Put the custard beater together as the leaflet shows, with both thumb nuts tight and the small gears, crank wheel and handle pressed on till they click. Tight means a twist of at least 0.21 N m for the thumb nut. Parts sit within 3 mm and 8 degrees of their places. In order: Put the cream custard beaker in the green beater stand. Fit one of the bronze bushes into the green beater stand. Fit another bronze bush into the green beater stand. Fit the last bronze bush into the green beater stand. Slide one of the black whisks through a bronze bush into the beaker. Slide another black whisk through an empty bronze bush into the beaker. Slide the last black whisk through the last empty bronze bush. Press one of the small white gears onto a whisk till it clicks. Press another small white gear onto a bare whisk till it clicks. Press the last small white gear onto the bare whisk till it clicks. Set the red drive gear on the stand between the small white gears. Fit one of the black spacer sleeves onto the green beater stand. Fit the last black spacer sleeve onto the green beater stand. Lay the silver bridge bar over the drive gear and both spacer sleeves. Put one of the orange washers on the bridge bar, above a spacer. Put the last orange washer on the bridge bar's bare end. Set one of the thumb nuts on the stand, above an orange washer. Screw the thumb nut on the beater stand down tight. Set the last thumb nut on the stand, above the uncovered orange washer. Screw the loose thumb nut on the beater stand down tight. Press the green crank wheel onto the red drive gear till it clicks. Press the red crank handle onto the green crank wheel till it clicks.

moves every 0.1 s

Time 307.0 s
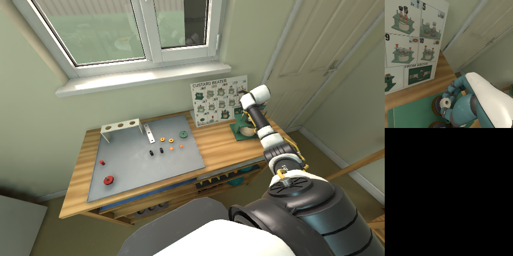C549 R589636405500600501562499579012t514531624i524559625m506557625r490543556l478541551e574602305 E475548

R499504499
R500503498
R500504498
R500504499500500500500
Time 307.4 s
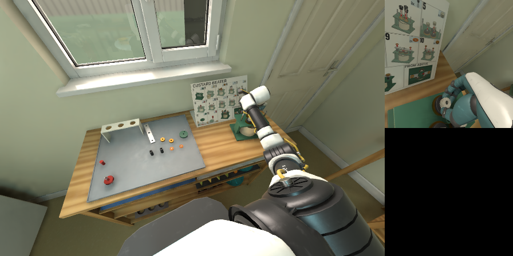C549 R589636406500600502562499579012t515531624i524559625m506557625r490543556l478541551e574603305 E475548

R499503499
R499500499
hold
R499499499
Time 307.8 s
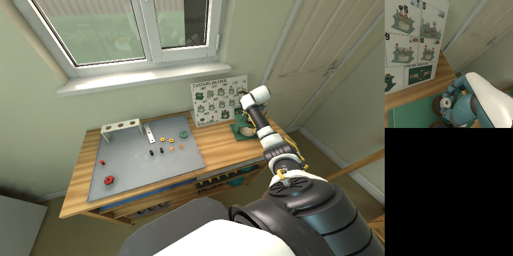C549 R589636405500600501562499579012t515531624i524559625m506557625r490543556l478541551e574602305 E475548

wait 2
R499500498
R499501498
R499502499
R499505499
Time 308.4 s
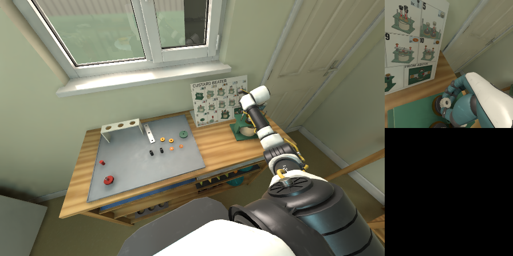C549 R589636406500600502562498579012t514531624i524559625m506557625r490543556l478541551e574603305 E475548

R499506499
R499508498
R499509499
R500499500500500500500
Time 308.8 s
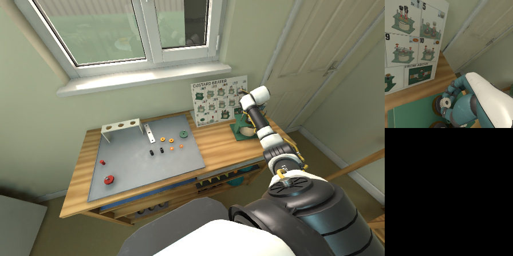C549 R589636406500600502562498579012t515531624i524559625m506557625r490543556l478541551e574603306 E475548

Ri498490496
hold
hold
hold
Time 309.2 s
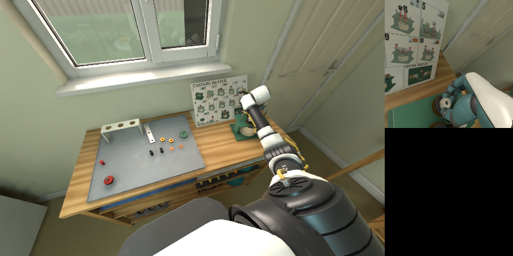C549 R589636406500600502562499579012t514530624i524558625m506557625r490543556l478541551e574602305 E475548

hold
Rt502515496i498492497m500493497
Rt501506499i499497499m500497499
Rt500499500i500501500m500501500
Rt500497500i500503500m500503500
Rt500495500i500504500m500505500
Rt500495500i500507500m500509500r500498504l500500502
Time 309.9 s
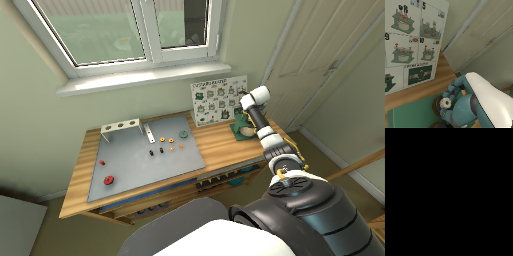C549 R589636405500600502562498579020t514527625i524562625m506561625r490543556l478541551e574602305 E475548

Rt501497500i500505500r500499504l500499503
Rt501500500m500507500r500498507l501498506
R499498499
R499491499t500502500r500500503l500500503
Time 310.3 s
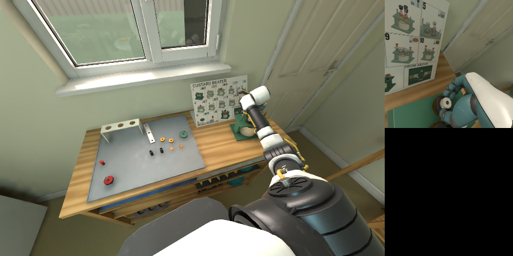C549 R589636405500600502562498579027t515525624i524566625m506569625r490541563l479539557e574603304 E475548

R499482499m500499500r500500502l500500502
R499470499500499500500r500500502l500500502
R498461497m500498500
R492460488500498500500r500500502
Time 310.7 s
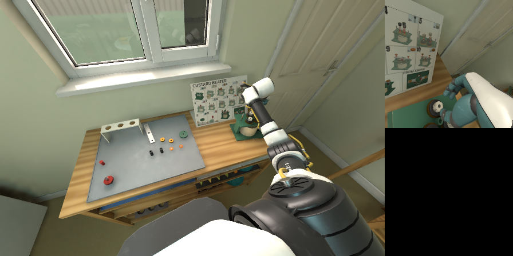C549 R588624405500600502561498579025t515527624i524566625m506567625r490541565l478539559e576599306 E475548

R484465476500498500500r500499501
R476483464499497500500
R472502458499497500500
R471516458499497500500
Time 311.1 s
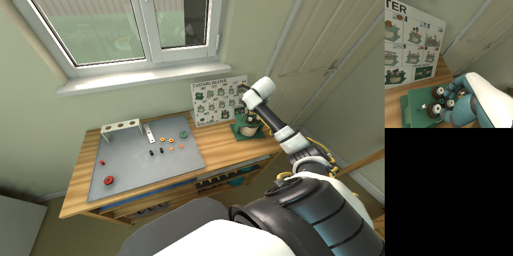C549 R579620391501600502558498582025t515527624i524566625m506567625r490540566l478539559e589594297 E475548

R472520460499497501500
R476518467499498501500
R480515473499498501500
R487509484
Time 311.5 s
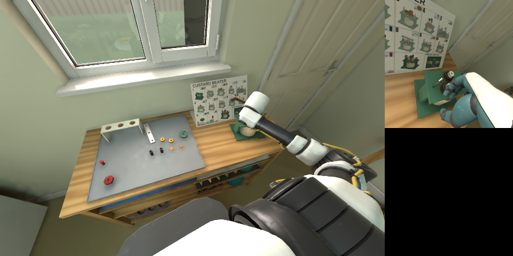C549 R570627378500600502555498583025t515527624i524566625m506567625r490540566l478539559e599588288 E475548

hold
hold
hold
hold
hold
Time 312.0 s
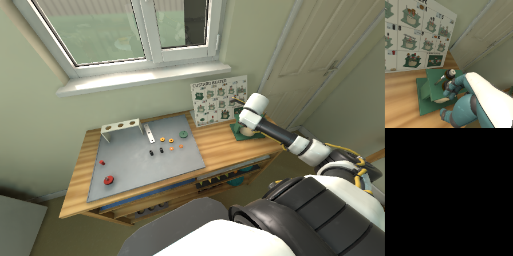C549 R570627377500600501555499583025t515527624i524566625m506567625r490540566l478539559e600586287 E475548

R498499500
R498499501
hold
hold
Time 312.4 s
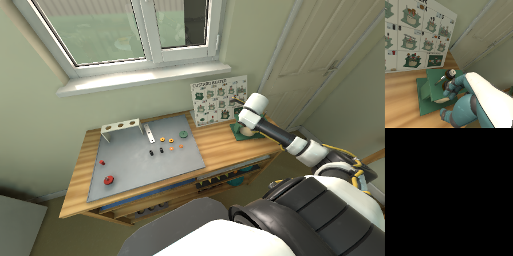C549 R570628378500600501555499583025t515527624i524566625m506567625r490540566l478539559e599588287 E475548

hold
B500501502
B500506508
B499515519
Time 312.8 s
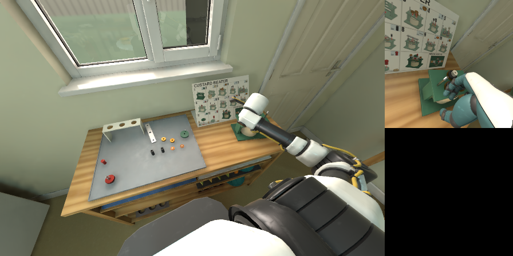C549 R569628377500600501555499583025t515527624i524566625m506567625r490540566l478539559e599588286 E475548

B498524531
B497532542
B496540552
B495546561
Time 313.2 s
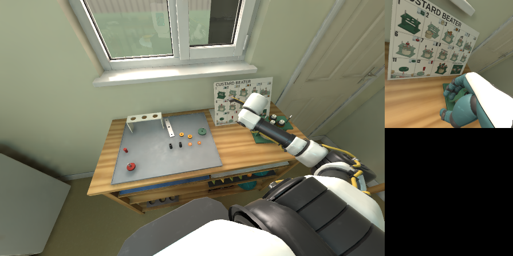C549 R568627377500600501555499583025t515527624i524566625m506567625r490540566l478539559e602589285 E475548

B494551568
B493555573
B492559578
B492559579
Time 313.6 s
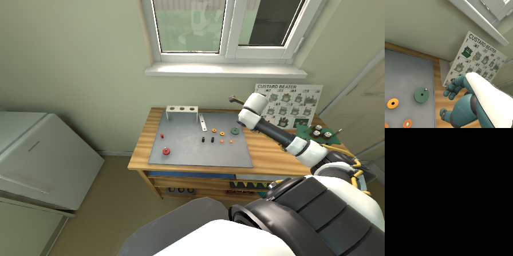C549 R569628377500600501555499583025t515527624i524566625m506567625r490540566l478539559e603589285 E475548

R499498498 B493559579
B493559578
B493555573
B494551568
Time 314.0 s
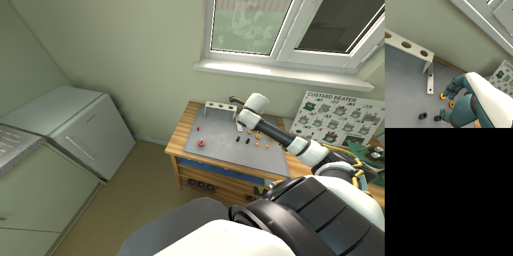C549 R570627377500600501555499583025t515527624i524566625m506567625r490540566l478539559e604588285 E475548

B495546561
B495541554
B496532543
B498524533
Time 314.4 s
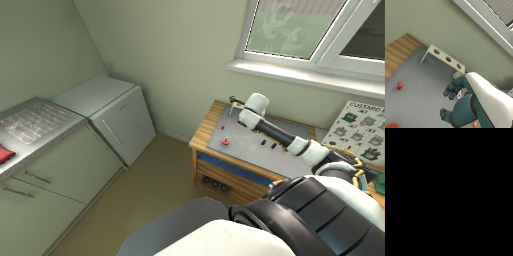C549 R571627378500600501555499583025t515527624i524566625m506567625r490540566l478539559e603588287 E475548

B499516521
B500508510
hold
hold
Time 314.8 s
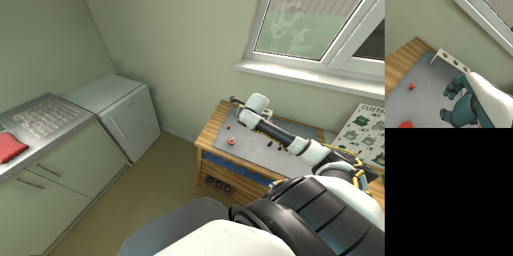C549 R570628378500600501555499583025t515527624i524566625m506567625r490540566l478539559e600588287 E475548

hold
hold
hold
hold
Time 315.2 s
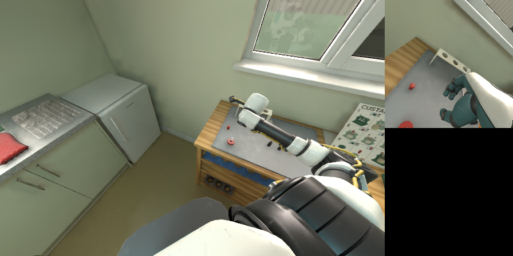C549 R569627377500600501555499583025t515527624i524566625m506567625r490540566l478539559e599588287 E475548

hold
hold
R491507495500499500500m500499500
R482515490500498500500
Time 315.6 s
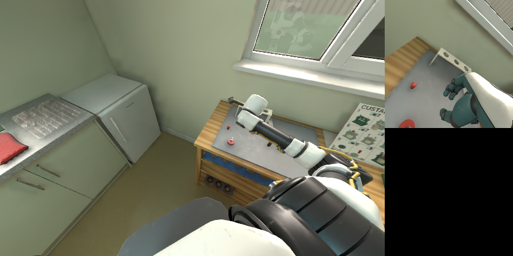C549 R567630376500600501554499584025t515527624i524566625m506567625r490540566l478539559e598591286 E475548

R474523484500497500500
R471526482499496500500
R473526483499496500500
R478525486499496500500
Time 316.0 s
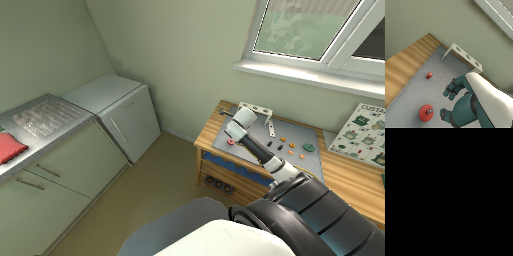C549 R557640370499600500550500587024t515527624i524566625m506566625r490540566l478539559e585611280 E475548

R488522491
R495518496
R499510500
hold
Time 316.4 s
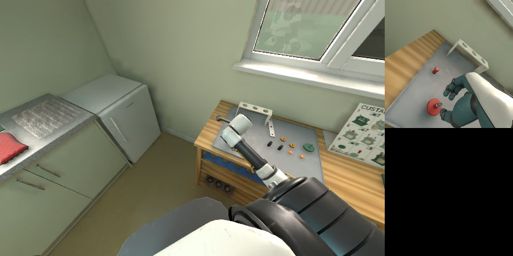C549 R555647368500600500549500587024t515527624i524566625m506566625r490540566l478539559e579617276 E475548

hold
hold
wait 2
R498508500
R498517501500499499500
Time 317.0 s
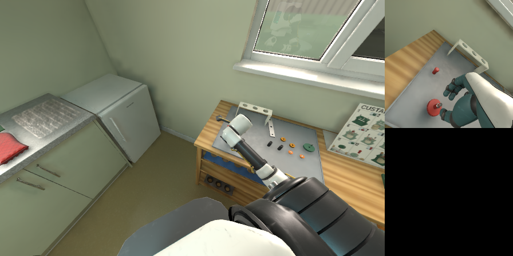C549 R555648368500600500549500587024t515527624i524566625m506566625r490540566l478539559e578618275 E475548

R498522501
R499519500
R499516499
R500512499
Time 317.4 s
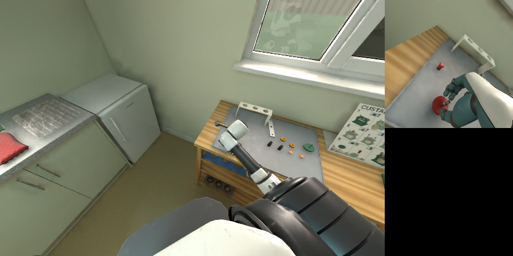C549 R555657368500600500548500588024t515527624i524566625m506566625r490540566l478539559e574622273 E475548

R499505500
R499501500
hold
hold
Rt500505500i499496501m500496501
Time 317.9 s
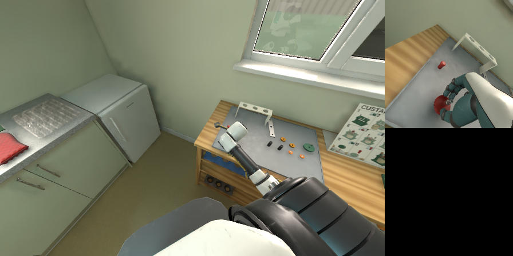C549 R555659369500600500548500588024t515527624i524566625m506566625r490540566l478539559e573622272 E475548

hold
Rt500505500i500495500m500495500
Rt500505500i500493500m500494500
Rt500505500i500494500m500494500
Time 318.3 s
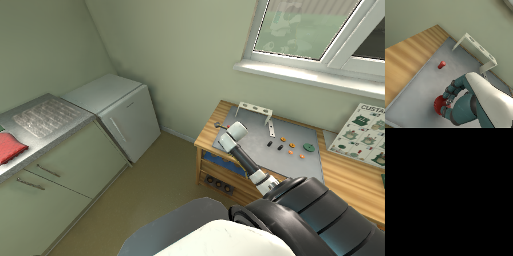C549 R555659369500600500548500588013t515532625i524561626m506560626r490540566l478539559e573622272 E475548

Rt500505500i500494500m500494500
Rt500505500i500493500m500494500
Rt500501499m500498499
Rt501507498i499497498m500497498
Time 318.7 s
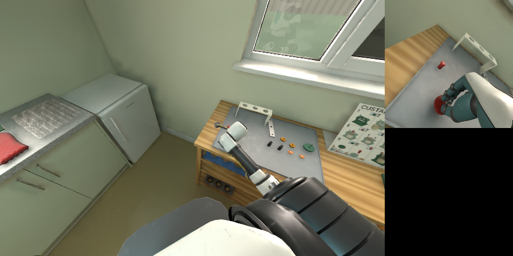C549 R555658369500600500548500588005t515535625i524554627m507556626r490540566l478539559e573622272 E475548

Rt501513496i498496497m499495497r500500497l501500498
Rt502515495m499494497
Rt501511496m499495497r500500497l501500497
Rt501509497r500500497
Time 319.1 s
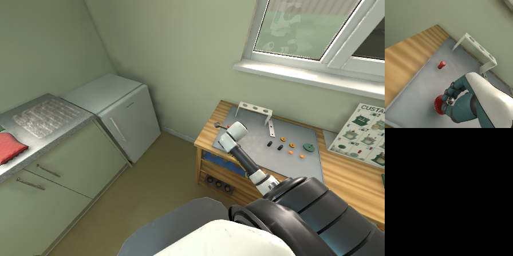C549 R555659369500600500548500588003t515537624i524556626m506556626r490540563l479539557e573622272 E475548

Rr500500497l500500498
Ri499494498m500495498r500500497l500500498
hold
Rr500501497l500501498
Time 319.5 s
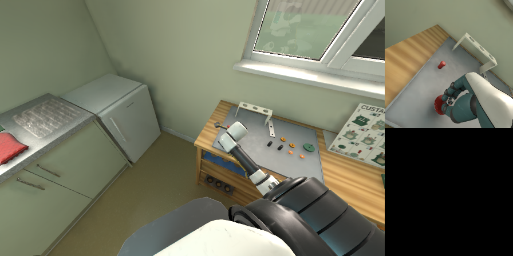C549 R555659369500600500548500588003t515537624i524555626m506556625r490540560l479539554e573622272 E475548

R499497500
R499489500
R501479501r500501498l500501498
R510473507
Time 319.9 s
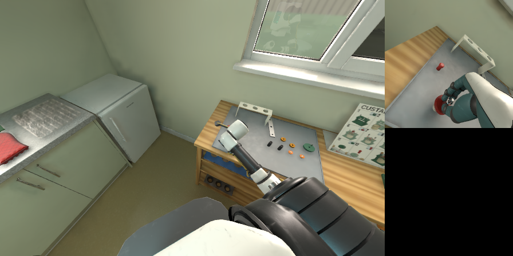C549 R555655369500600500548500588003t515537624i524555626m506556625r490541558l479541552e575621273 E475548

R522472514
R533475520500499500500r499502499l500501499
R539480523
R536484522t500510497
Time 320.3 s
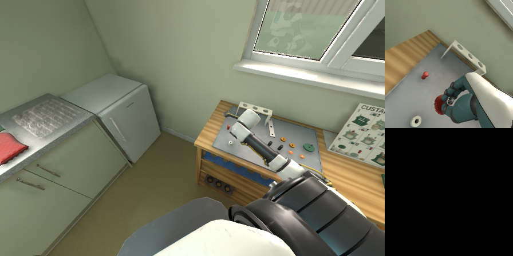C549 R568645376500600500547500588003t515537624i524555626m506556625r490543556l478542551e590605281 E475548

R528487517t501512496i498493497m500494497
R515491510t501513496m500493497
Rt501511496m500494497
Rt500509497i499495498m500495498
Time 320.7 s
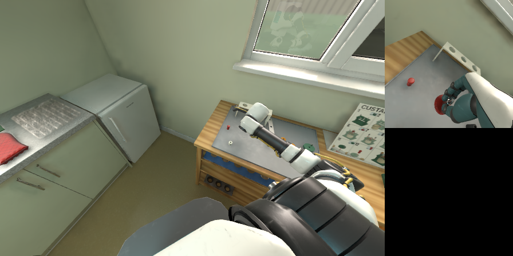C549 R575642381500600500547500588003t515537624i523555625m506556625r490543556l478542551e596596284 E475548

hold
hold
Rt501509497
hold
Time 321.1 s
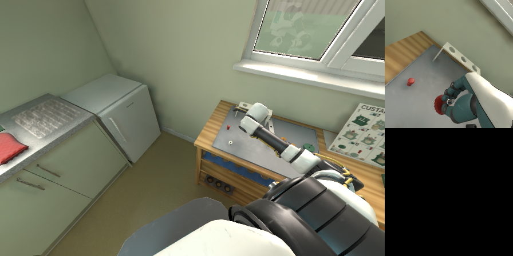C549 R575642381500600500547500588003t515537624i524555625m506556626r490543556l478542551e596596284 E475548

B499498497
B497493491
B496488484
B494484477
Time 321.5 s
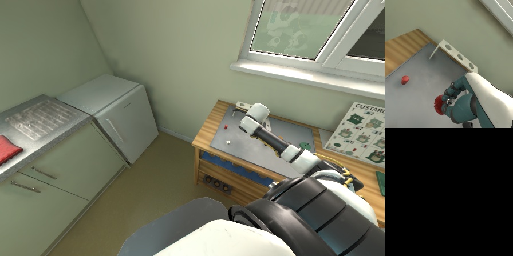C549 R576642381501600500547500588004t515536624i524555625m506556626r490543556l478542551e597597284 E475548

B492480471
B490475465
B488472460
B486469455
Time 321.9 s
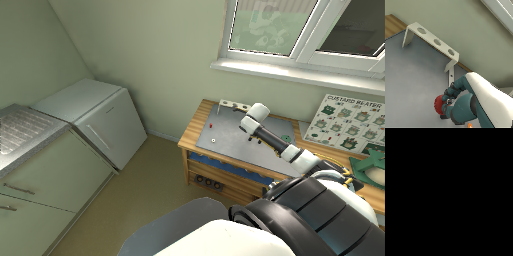C549 R576642381500600500547500588003t515536624i524555625m506556626r490543556l478542551e596596283 E475548

B486466452
B485464449
B484463447
B483462445
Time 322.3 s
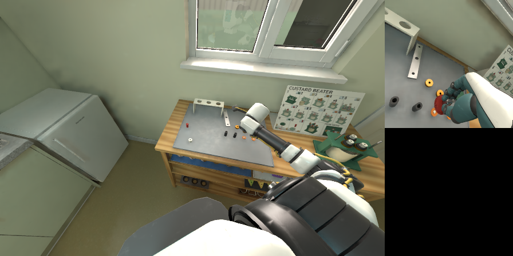C549 R576642381500600500547500588003t515536624i524555625m506556626r490543556l478542551e596596283 E475548

B483461445
B483461445
B484463446
B484464448
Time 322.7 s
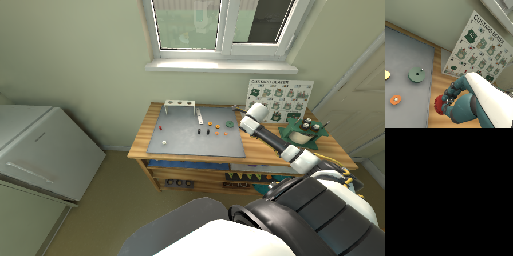C549 R575642381500600500547500588003t515536624i524555625m506556626r490543556l478542551e595596284 E475548

B485466451
B487468454
B488471459
B490475465
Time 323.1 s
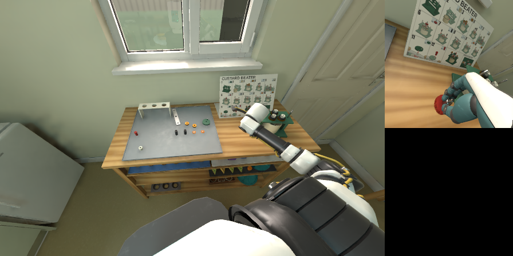C549 R575642381500600500547500588003t515536624i524555625m506556626r490543556l478542551e595596284 E475548

B491479470
B493483475
B495487482
B497492489
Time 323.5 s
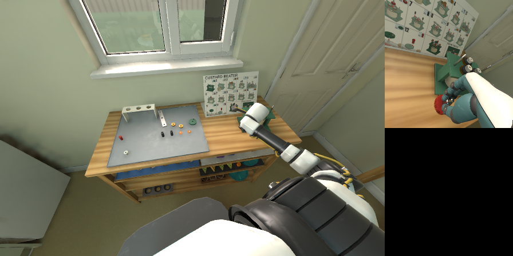C549 R575642381500600500547500588003t515536624i524555625m506556626r490543556l478542551e595596284 E475548

B499497495
hold
hold
hold
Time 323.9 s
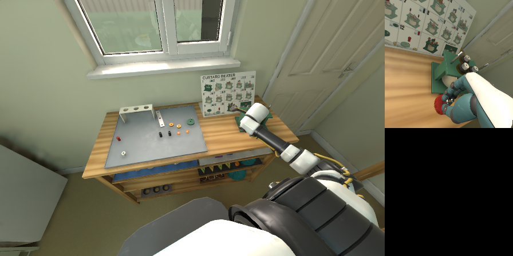C549 R575642381500600500547500588003t515536624i524555625m506556626r490543556l478542551e596596284 E475548

hold
hold
hold
hold
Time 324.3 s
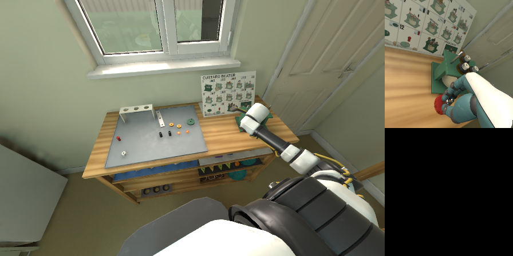C549 R575642381500600500547500588003t515536624i524555625m506556626r490543556l478542551e596596284 E475548

hold
R500487502
R504476506
R513469517t501510497m499494497
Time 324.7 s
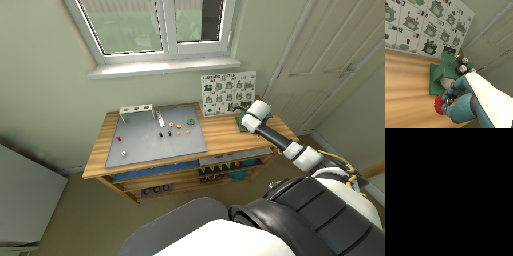C549 R576638382500600500547500588003t515536624i524555625m506556626r490543556l478542551e598592285 E475548

R521469526
R526467533
R529466536500499500500
R529466537m500494497
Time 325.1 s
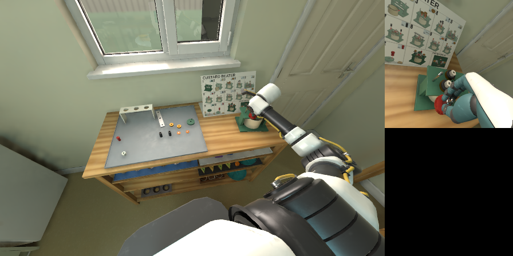C549 R587625395500600500547500588003t515537624i524555625m506555625r490543556l478542551e594589295 E475548

R529468536t502512496m500493497
R528474535t502513496i499494498
R526482532
R518501523501499499500
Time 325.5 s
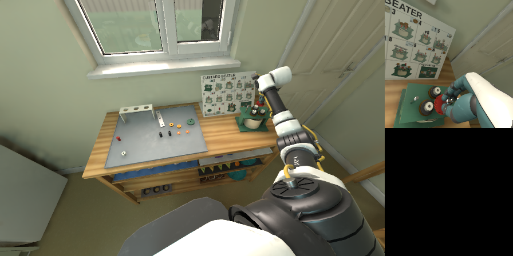C549 R599615410499600499546501589003t515537624i524555625m506555625r490543556l478542551e579589311 E475548

R509518513i498493497m500492496
R504524504
R501518499
R499510498
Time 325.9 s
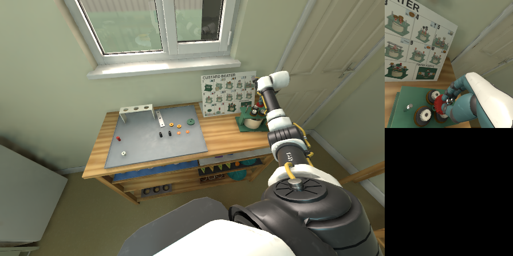C549 R602623414500600500545500589003t516537624i524555625m506555625r490543556l478542551e574590314 E475548

hold
hold
hold
Rt500513496
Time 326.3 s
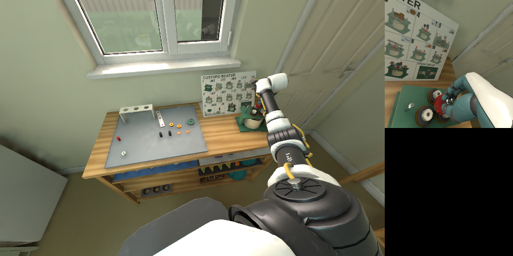C549 R602624414500600500545500589003t516537624i524555625m506555625r490543556l478542551e574591314 E475548

R500498497
R500497496
hold
R500497497
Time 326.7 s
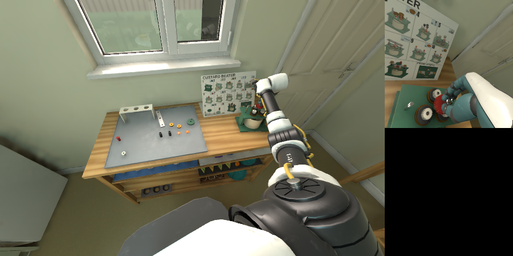C549 R602624413500600500545500589003t515537624i524555625m506555625r490543556l478542551e575591313 E475548

hold
hold
hold
R498498498500500499500
R498499499500500497500
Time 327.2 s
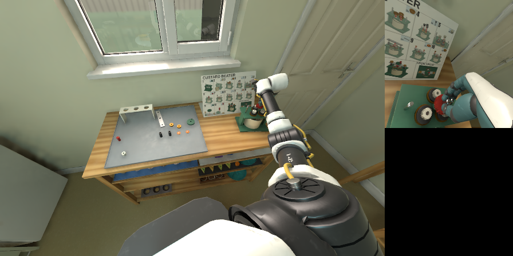C549 R602624413501600500545499589003t515537624i524555625m506555625r490543556l478542551e575591313 E475548

R497501499499500496500
R498502499499500497500
R498503499500500498500
R499503498
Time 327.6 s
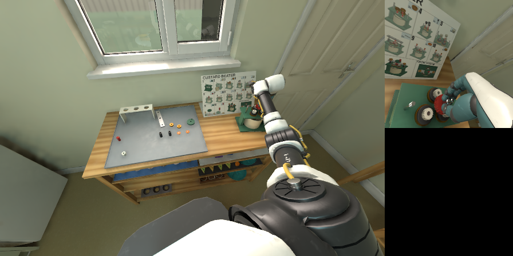C549 R602626414505600499545498589003t515537624i524555625m506555625r490543556l478542551e573592313 E475548

R499504498t499513495i499494498m500493496
R500503498
R499503498
R499503498
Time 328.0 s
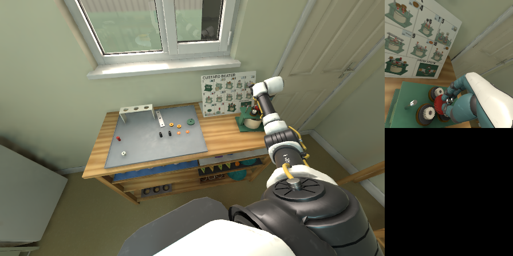C549 R601628414505600499545498589003t515537624i524555625m507556625r490543556l478542551e573593313 E475548

R499503498
R499503498
R499503498
R499504498
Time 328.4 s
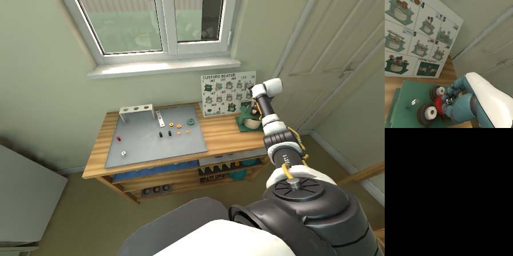C549 R601630414505600500545498589003t515537624i524555625m507556625r490543556l478542551e572593313 E475548

R500503498
R499503498
R499501498
hold
